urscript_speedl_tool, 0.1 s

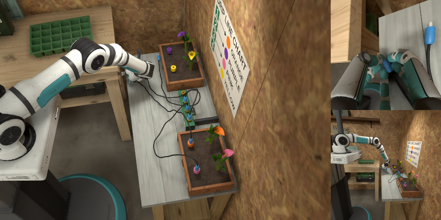R -209 1319 1086, -39 73 56, 42 68 -60, 21, tips 0 -17 147, 19 -6 147, 14 14 147, -14 13 147, -17 -6 147. Base. Camera 1342, -2 84 54, 100 2 0

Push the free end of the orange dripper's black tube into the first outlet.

speedl(in_tool([0.000, 0.010, 0.011, 0.00, 0.00, 0.00]), a=5)
rq_move(213)
set_thumb([0.000, 0.020, 0.000])
set_index([0.000, 0.000, 0.000])
set_middle([0.000, 0.000, 0.000])
set_ring([0.000, 0.000, 0.000])
set_little([0.025, 0.007, -0.001])
set_base([0.000, 0.000, 0.00])
